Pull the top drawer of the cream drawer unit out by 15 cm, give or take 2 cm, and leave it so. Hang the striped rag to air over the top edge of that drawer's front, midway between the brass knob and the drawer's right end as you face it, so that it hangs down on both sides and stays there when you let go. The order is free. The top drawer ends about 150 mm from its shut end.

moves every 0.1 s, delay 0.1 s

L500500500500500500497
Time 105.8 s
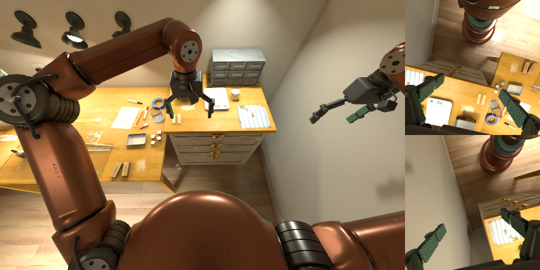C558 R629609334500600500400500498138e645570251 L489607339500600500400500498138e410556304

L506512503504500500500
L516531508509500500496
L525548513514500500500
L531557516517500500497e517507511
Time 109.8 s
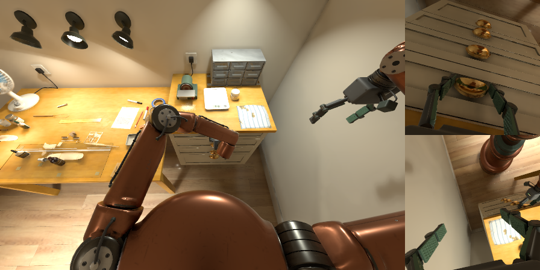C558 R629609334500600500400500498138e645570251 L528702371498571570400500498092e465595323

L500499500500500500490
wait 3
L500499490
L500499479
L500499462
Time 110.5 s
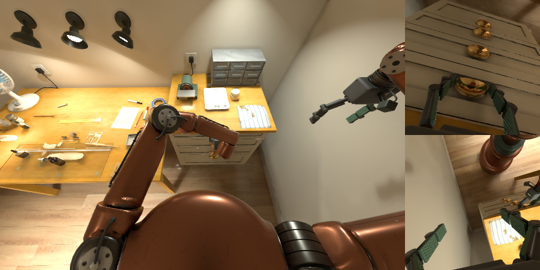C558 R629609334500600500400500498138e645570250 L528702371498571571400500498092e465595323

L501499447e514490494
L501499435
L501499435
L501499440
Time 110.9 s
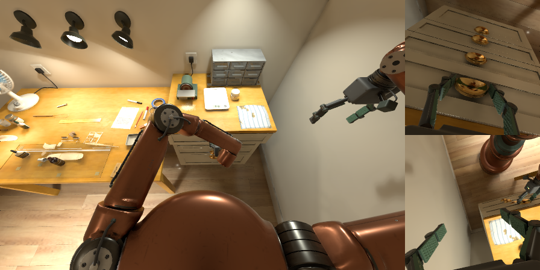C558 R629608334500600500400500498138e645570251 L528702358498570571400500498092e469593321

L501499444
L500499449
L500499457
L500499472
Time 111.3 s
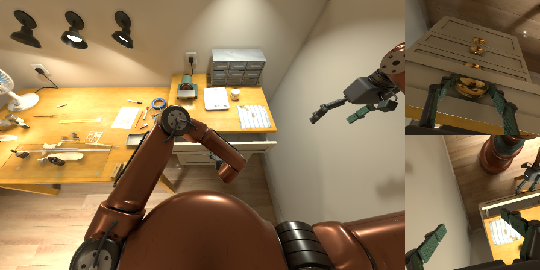C558 R629608334500600500400500498138e645570250 L529702340498570571400500498092e476592319

hold
hold
hold
L500499497499500500523
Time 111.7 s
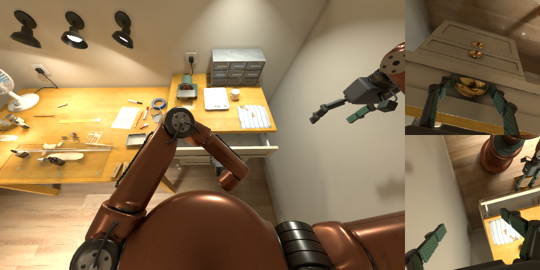C558 R629609334500600500400500498138e645570250 L529702334498570571400500498092e478593318

hold
hold
L499500500
hold
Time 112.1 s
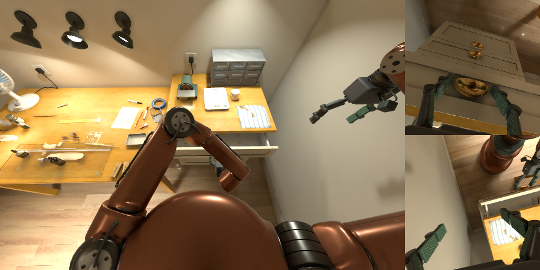C558 R629608334500600500400500498138e645570251 L529701333498571571400500498107e478593318

hold
L499497499499500499500
L500486490494500499500
L498473482488501500500
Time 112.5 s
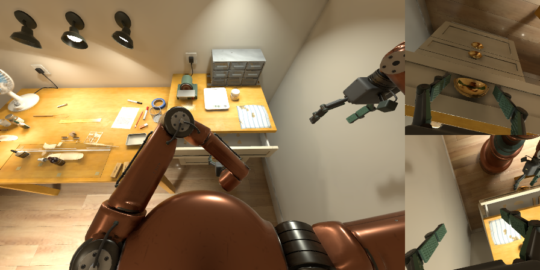C558 R629609334500600500400500498138e645570251 L529701333498571570400500498115e478593318

L487464480483503501500
L474462483481506501500
L462462490481509501500
R499499500 L455463494481511501500
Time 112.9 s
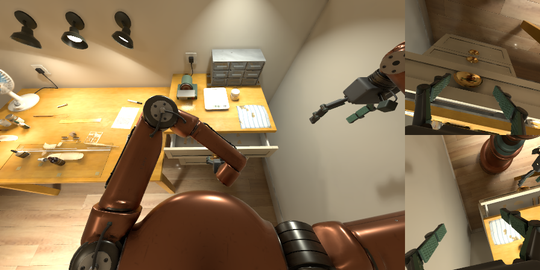C558 R629609334500600500400500498138e645570251 L524691327500582557400499502115e466583320

L451464496482512502500
L450464496482512502500
L449464496482512502500
L452465497482511502500
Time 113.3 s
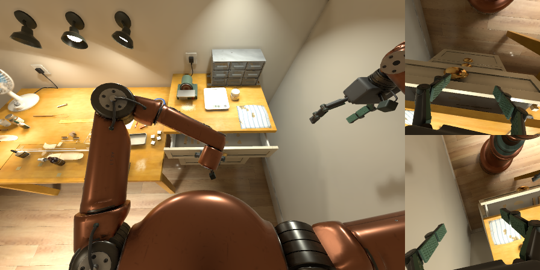C558 R629608334500600500400500498138e645570251 L509679326505592539401499515115e438573320

L465475498487508501500
L481486499
hold
hold
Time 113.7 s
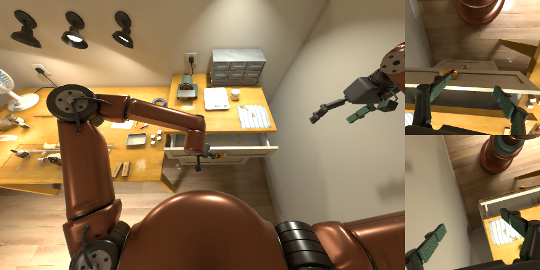C558 R629608334500600500400500498138e645570251 L499671325507596526403501524115e416571315

hold
hold
hold
R492508509500492500490
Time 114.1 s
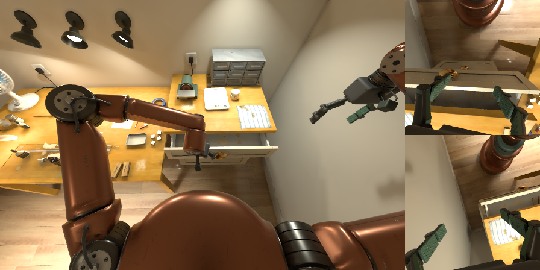C558 R629608334500600500400500498138e645570251 L498671325507596525403501524115e415571315

R484516519500484500481
R477522526500477500500
R474524529500475500477 L499500500
R474524529501475500500
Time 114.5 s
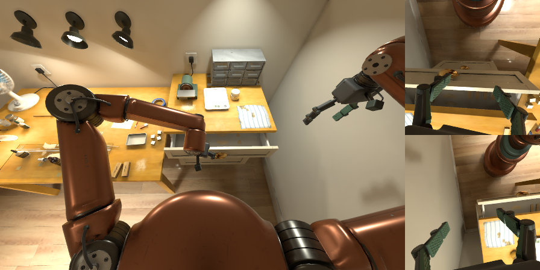C558 R624613340500600499402500481120e643567254 L498671325507596525403500524115e415571315

R474524530501475500484
R474524530501474500500
R474525530501474500485
R474525530501474501500
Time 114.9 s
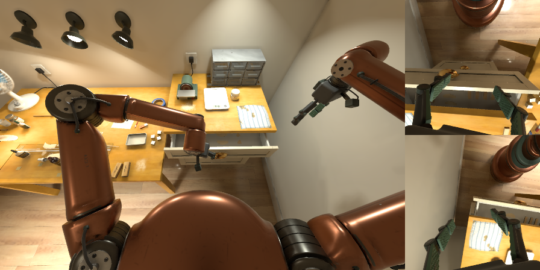C558 R615621350501600499412500453099e638564263 L498671325507596525403500524115e415571315

R474525529501474501485
R474525530501474501500
R474525530501475500485
R474525530501475500500
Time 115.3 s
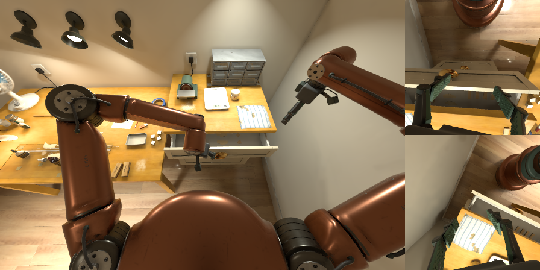C558 R607630360500600500429500430080e633562273 L498671325507596526403500524115e415571315

R474525529501475500485
R475526528501474500500
R476527527501474500488
R478529526501474500500e483508529
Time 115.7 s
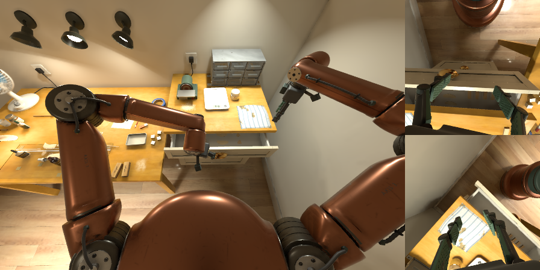C558 R598638369500600500452500412061e627563283 L498671325507596526403500524115e415571315

R479532523500475500494e484509526
R482534521501475501500e486511525
R483537518501475501495
R486539517501474500500
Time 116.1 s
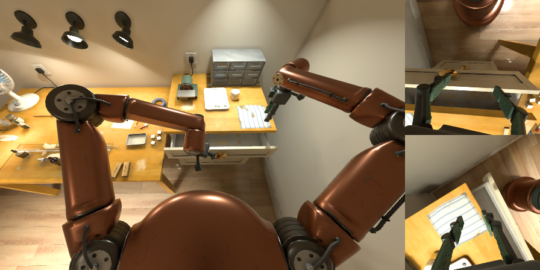C558 R592649377500600499479499402052e622566293 L498671325507596525403500524115e415571315

R487538515501476500500
R490527511501482500500
hold
R498505502
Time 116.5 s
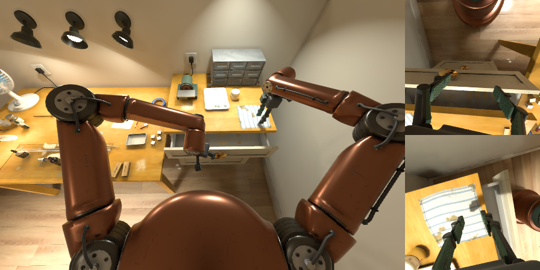C558 R588660381500600500504500400048e619572300 L498671325507596525403500524115e415571315

hold
R500500499
hold
R498508499500501500500
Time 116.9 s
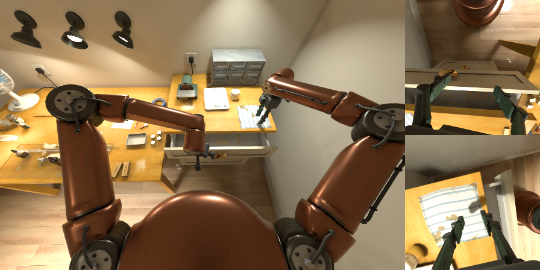C558 R588661382500600500506500400048e618573300 L498671325507596525403500524115e415571315

R494523499500503500500e497507507
R492534500500504500500e494508510
R493534500e496510509
R496525500500502500460e497507506
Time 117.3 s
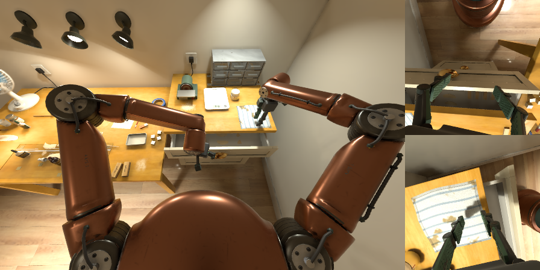C558 R586668382500600500503500400048e618574302 L498671325507596525403500524115e415571315

R498514499500500500460e499506504
R500507499500500500460
R500505499500500500490
R501505500500500500490
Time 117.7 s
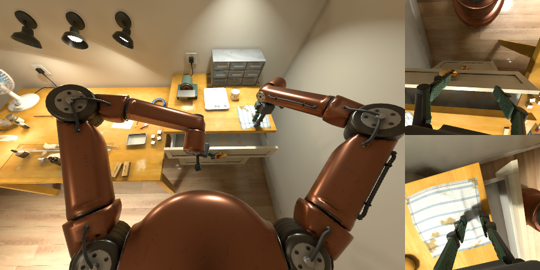C558 R585672382500600500502500400031e617576304 L498671325507596526403500524115e415571315

R501505500500500500490
R501505499500500500490
R501505499500500500490
R501505499500500500490
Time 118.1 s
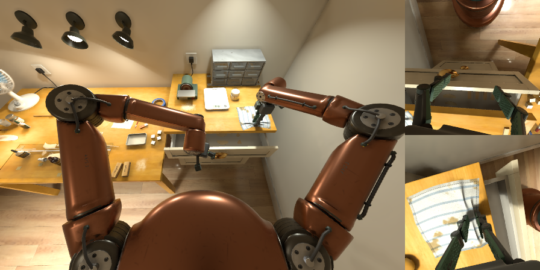C558 R585672382500600500502500400021e617576304 L498671325507596525403500524115e415571315

R501504499500500500490
R501500499500500500491
R501491500500500500495
R500486500
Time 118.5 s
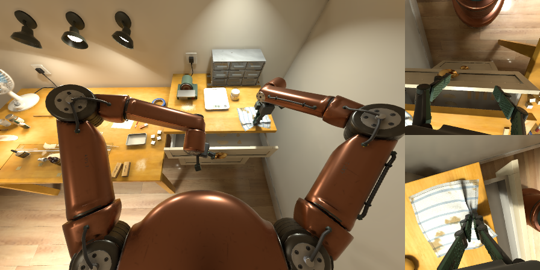C558 R585672382500600500502500400005e617576303 L498671325507596525403500524115e415571315

R500487499
hold
hold
hold
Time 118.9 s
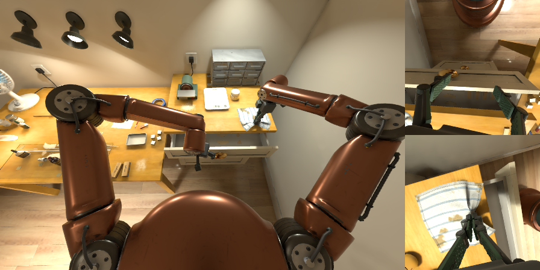C558 R585669382500600500502500400003e617575303 L498671325507596525403500524115e415571315

R488497492
R477494483
R470493471e503485489
R471493461e508485484
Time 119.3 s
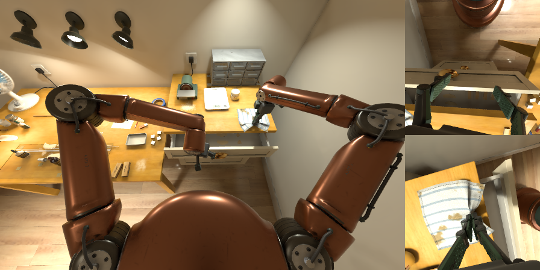C558 R581668379500600500502500400003e618574302 L498671325507597525403500524115e415571315

R476495452e513484478
R481497446498500500500e516488476
R487499442493500500500e514492480
R491503440486500500500e509496488
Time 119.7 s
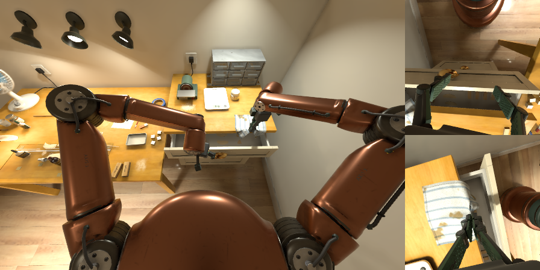C558 R574666363500600500502500400003e621569296 L498671325507597525403501524115e415571315

R496507440481500500500e505499494
R499510442479500500500e502502499
R501516448480500500500e500506504
R501522455481500500500e497508509
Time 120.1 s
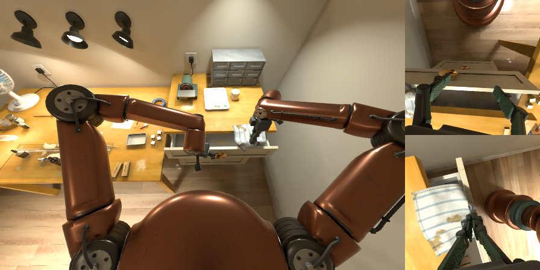C558 R572669344501598481502481402003e624568292 L498671325507597525403500524115e415571315

R501528465484500500500
R500532474486500500500
R500533484489500500500
R500532490492500500500
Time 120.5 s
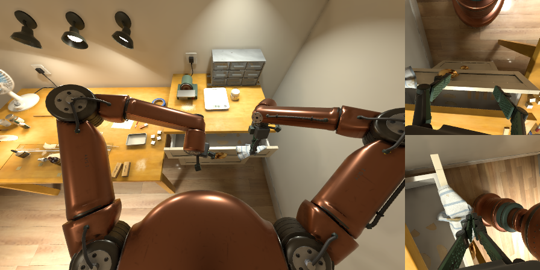C558 R573678333501593465502464407003e623572296 L498671325507596525403500524115e415571315

R500523495
hold
hold
hold
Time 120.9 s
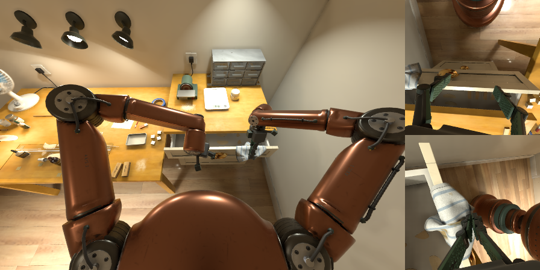C558 R573685331501591459502459409003e621577300 L498671325507596525403500524115e415571315

hold
hold
hold
hold
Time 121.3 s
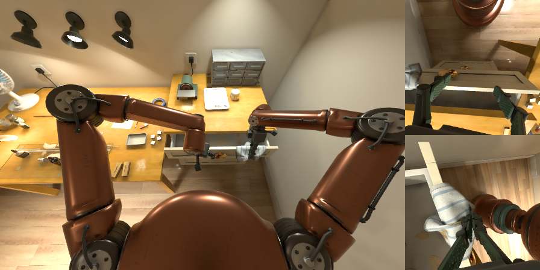C558 R573685331501591460502460409003e621577300 L498671325507596525403500524115e415571315

hold
hold
hold
hold
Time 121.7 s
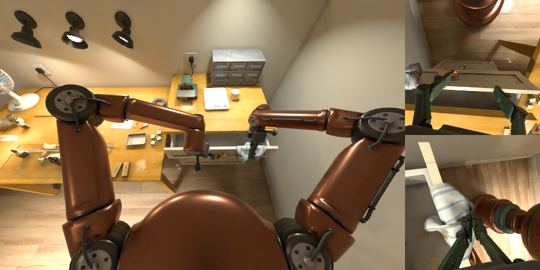C558 R573685332501592460502460409003e621577300 L498671325507596525403500524115e415571315

hold
hold
R500500500500500500529
hold
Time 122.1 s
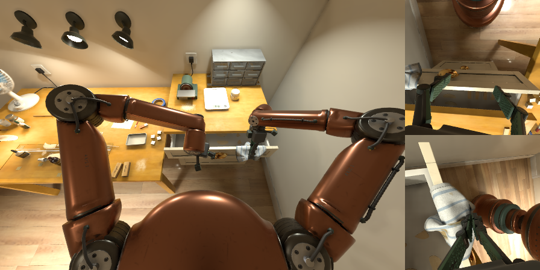C558 R573685332501592460502460409003e621577300 L498671325507596525403500524115e415571315

hold
hold
hold
hold
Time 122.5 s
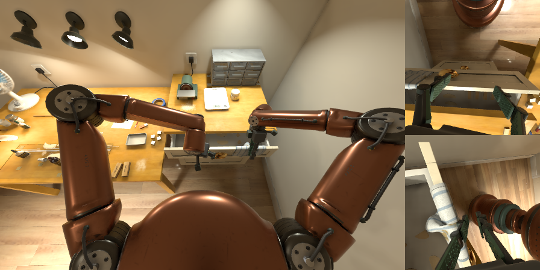C558 R573685332501591460502460409028e621577300 L498671325507596525403500524115e415571315

hold
R500493500
R500480498500500500507e501489493
R499466499e502484489
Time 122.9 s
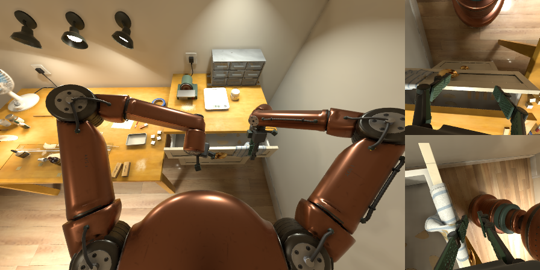C558 R573684331501592460502460408032e621577300 L498671325507596525403500524115e415571315

R499457500499500500516e502481487
R499452504e501481487
R500448507499500500514e499482489
R500446510e498483490
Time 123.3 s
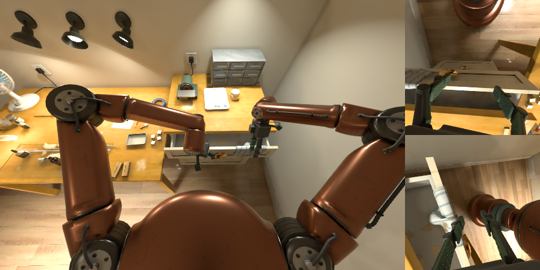C558 R572670332501592460502460408049e622571296 L498671325507596525403500524115e415571315

R500444510e497483491
R500455508e496486494
R500472505
hold
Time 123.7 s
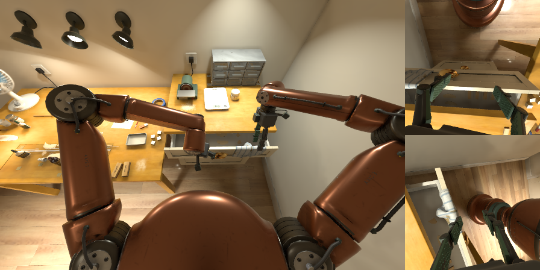C558 R573654335500592460502460408059e621566293 L498671325507596525403500524115e415571315

hold
R499499500
hold
hold
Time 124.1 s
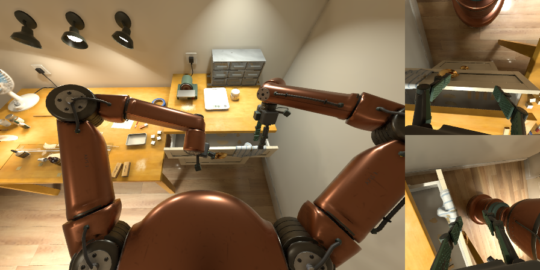C558 R572652336501591459502459409059e621565293 L498671325507596525403500524115e415571315

hold
hold
hold
hold
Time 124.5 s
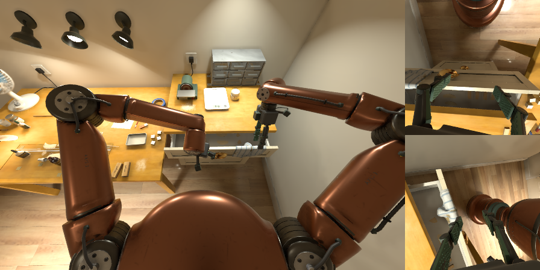C558 R572652336501591459502459409059e621565293 L498671325507596525403500524115e415571315

hold
hold
hold
hold
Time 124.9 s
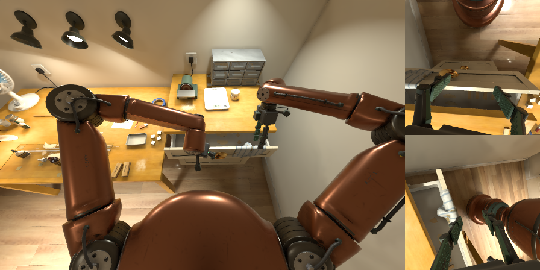C558 R572652336501591459502459409059e621565293 L498671325507596525403500524115e415571315

done
